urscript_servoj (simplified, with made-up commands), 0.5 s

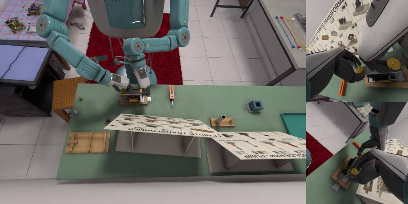R joints 60 17 -61 74 80 -69 -48, 496 -16 902, 0 0 -100, -1 100 0, 23, tips 15 28 125, 24 66 126, 6 66 126. L joints 42 9 -53 98 -2 -105 75, 497 80 902, 0 0 -100, -88 -47 0, 25, tips 15 -27 124, 24 -67 125, 6 -66 125. Torso joints 350. Base. Camera 868 86 1558, -42 6 -90, 3 100 6
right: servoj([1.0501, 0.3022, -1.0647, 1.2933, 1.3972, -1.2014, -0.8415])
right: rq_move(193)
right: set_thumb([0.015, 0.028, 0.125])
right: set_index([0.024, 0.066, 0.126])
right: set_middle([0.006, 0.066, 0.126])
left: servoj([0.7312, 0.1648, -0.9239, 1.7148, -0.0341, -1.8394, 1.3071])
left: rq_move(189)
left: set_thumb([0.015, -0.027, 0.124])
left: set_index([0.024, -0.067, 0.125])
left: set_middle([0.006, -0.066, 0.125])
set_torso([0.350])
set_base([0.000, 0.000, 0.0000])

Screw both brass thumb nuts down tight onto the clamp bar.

right: rq_move(247)
right: set_thumb([0.017, 0.048, 0.118])
right: set_index([0.023, 0.057, 0.123])
right: set_middle([0.006, 0.056, 0.122])
left: rq_move(249)
left: set_thumb([0.017, -0.054, 0.115])
left: set_index([0.022, -0.054, 0.122])
left: set_middle([0.005, -0.053, 0.120])
set_base([0.000, 0.000, 0.0001])
